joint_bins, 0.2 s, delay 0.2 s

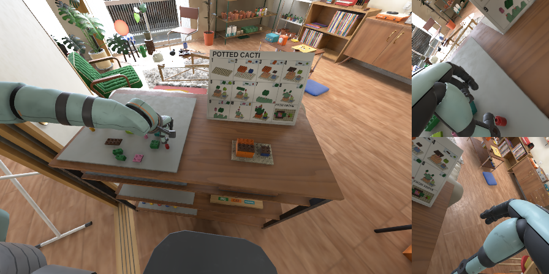R joints 112 97 -66 107 -132 123 -164, 449 -367 377, -8 4 -100, 90 -42 -9, 81, tips 13 -10 103, 18 89 104, 3 90 105. L joints 95 74 -95 129 71 -75 111, 472 195 88, -2 0 -100, -100 0 2, 27, tips 13 -12 90, 13 -67 92, 5 -37 63. Torso joints 232. Base. Head 7 43. Camera 147 10 500, 62 9 -78, 12 -99 -2

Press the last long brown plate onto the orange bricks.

128 128 128 128 128 128 128 255 128 128 128 128 128 128 128 128 128 117 154 128 121 124 157 93 88 128 128 128 128 128 128 128 128 128 128 128 128 128 128 128
